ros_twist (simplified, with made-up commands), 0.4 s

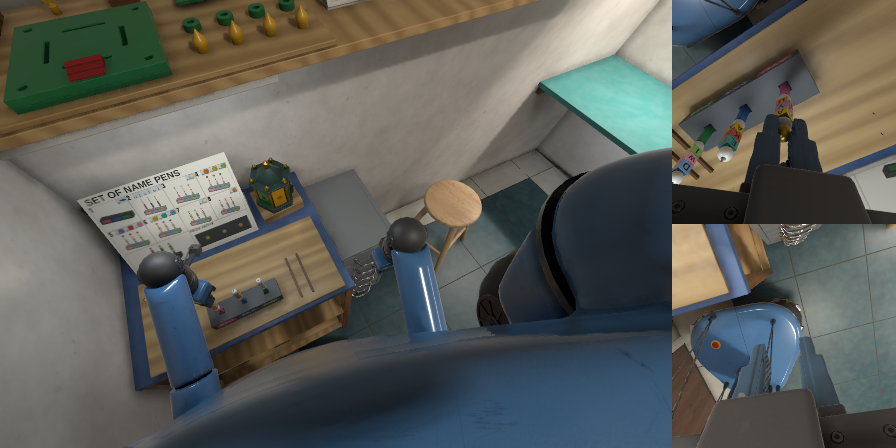R 312 -250 199, 10 0 -100, 0 -100 0, 28. L 402 227 171, -1 0 -100, 58 81 -1, 12. Base. Camera 92 -24 927, 47 -18 -87, -35 -94 0

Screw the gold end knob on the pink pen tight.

right_twist: {linear: {x: 0.000, y: 0.000, z: 0.000}, angular: {x: 0.00, y: 0.00, z: 0.00}}
right_gripper: {position: 0.028}
left_twist: {linear: {x: 0.000, y: 0.000, z: 0.000}, angular: {x: 0.00, y: 0.00, z: -2.20}}
left_gripper: {position: 0.009}
cmd_vel: {linear: {x: 0.000, y: 0.000}, angular: {z: 0.000}}
